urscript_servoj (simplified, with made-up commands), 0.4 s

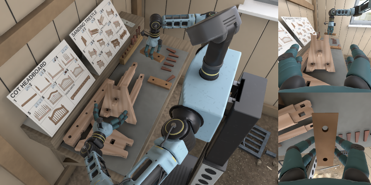R joints 19 75 -27 108 -101 85 -56, 413 -383 192, 1 8 -100, -19 -98 -8, 43, tips 19 -28 130, 19 31 131, -19 31 131, -19 -28 130. L joints 66 76 -101 111 4 45 144, 406 130 279, 16 -98 -11, -99 -16 1, 112, tips 19 71 128, 19 -71 128, -19 -71 128, -19 71 128. Torso joints 814. Base. Camera 37 609 1201, 26 -55 -80, -91 -42 0
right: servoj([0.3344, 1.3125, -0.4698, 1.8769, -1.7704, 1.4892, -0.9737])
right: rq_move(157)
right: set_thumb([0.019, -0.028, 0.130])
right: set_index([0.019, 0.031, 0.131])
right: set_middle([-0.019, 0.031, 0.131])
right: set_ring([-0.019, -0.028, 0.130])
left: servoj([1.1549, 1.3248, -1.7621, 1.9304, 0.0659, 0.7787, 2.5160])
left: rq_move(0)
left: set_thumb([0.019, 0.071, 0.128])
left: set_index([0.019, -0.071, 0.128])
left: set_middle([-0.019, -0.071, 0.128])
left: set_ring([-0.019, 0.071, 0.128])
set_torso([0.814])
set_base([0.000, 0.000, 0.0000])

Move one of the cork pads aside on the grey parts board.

right: servoj([0.5464, 1.0024, -0.6309, 1.4124, -2.0269, 1.5042, -1.3719])
right: rq_move(190)
right: set_thumb([0.019, 0.002, 0.118])
right: set_index([0.019, -0.016, 0.106])
right: set_middle([-0.019, -0.017, 0.106])
right: set_ring([-0.019, 0.017, 0.107])
left: servoj([1.1547, 1.3269, -1.7623, 1.9329, 0.0657, 0.7789, 2.5150])
left: set_index([0.019, -0.072, 0.128])
set_base([0.000, 0.000, 0.0001])
